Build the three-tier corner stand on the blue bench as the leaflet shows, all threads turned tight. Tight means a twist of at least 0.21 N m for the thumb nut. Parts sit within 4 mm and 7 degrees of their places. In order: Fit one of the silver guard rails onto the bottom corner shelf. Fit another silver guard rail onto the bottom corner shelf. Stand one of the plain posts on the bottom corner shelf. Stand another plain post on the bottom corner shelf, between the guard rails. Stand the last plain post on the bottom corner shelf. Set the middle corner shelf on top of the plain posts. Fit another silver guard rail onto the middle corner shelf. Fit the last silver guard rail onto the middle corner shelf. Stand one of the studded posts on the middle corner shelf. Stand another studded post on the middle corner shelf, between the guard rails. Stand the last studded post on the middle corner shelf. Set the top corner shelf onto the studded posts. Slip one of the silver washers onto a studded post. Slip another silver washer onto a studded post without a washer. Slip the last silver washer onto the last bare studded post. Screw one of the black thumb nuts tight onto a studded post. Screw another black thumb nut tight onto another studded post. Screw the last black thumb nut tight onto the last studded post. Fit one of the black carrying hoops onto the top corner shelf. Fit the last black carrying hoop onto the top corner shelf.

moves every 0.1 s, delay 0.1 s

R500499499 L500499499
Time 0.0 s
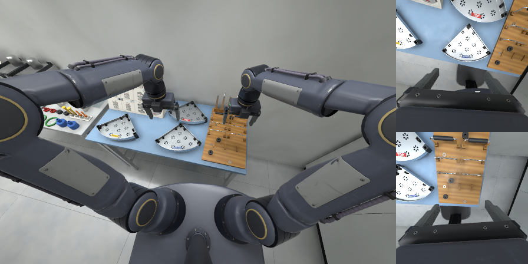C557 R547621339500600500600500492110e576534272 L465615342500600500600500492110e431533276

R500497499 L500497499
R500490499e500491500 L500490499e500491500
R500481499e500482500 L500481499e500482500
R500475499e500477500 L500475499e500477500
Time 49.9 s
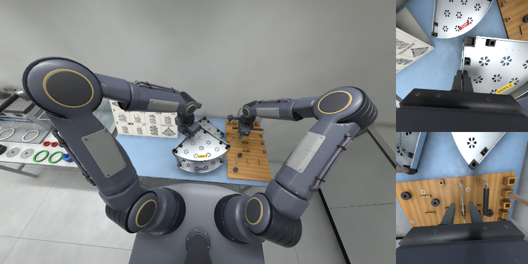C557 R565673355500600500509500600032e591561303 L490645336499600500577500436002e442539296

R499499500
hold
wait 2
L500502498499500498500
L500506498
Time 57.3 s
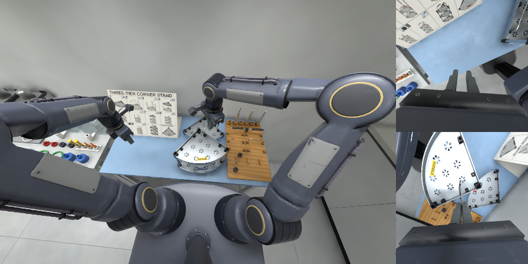C557 R514629339500600500447500585003e574545295 L416640327501600499581499441019e423534266

R449497484500481500500 L447501493501499501500
R458511486500484501500 L457501494501499501500
R470524489500489501500 L469500495
R485529494 L484500497
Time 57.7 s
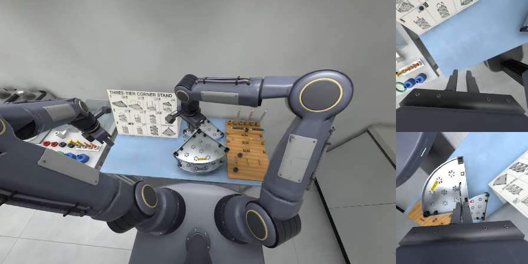C557 R493628333501600500427500568003e562548302 L394641324500600500582500442019e422535268

R496525497 L496499499
R501514499500500501500
R502504499
R501500499
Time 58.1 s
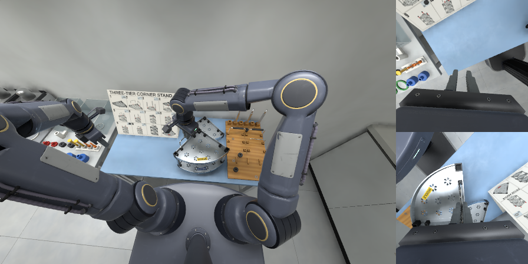C557 R489638332500600500424500564003e558551306 L390641324500600500582500443019e421535269

hold
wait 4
R502499499 L502499499
hold
hold
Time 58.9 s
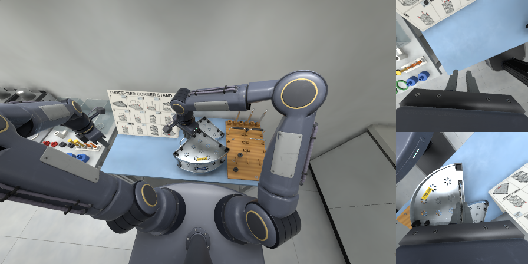C557 R489638332500600500423500564003e558551306 L390641324500600500582500443019e421535269

hold
R501502499
R502505500
R502508500
R501510499
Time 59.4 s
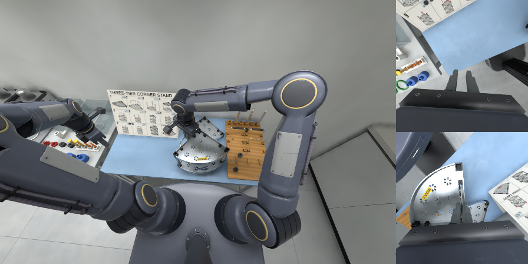C557 R489639332500600500423500564003e558551307 L390641324500600500582500443019e421535269

R501512499
R501512499
R501508499
hold
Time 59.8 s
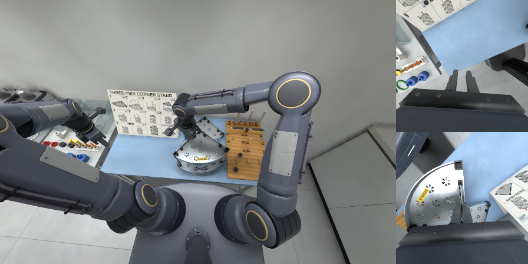C557 R489644332500600500423500564003e557553308 L390641324500600500582500443019e421535269

R501500499 L501498499
hold
R501500499500499500529
hold
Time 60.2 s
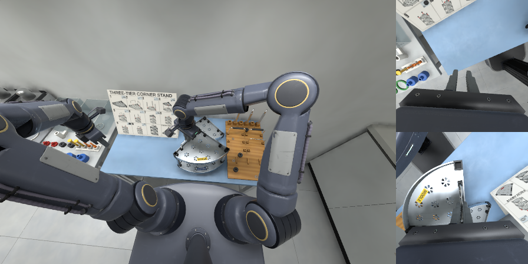C557 R489645332499600500423500564003e557553309 L390641324500600500582500443019e421535269

hold
hold
hold
hold
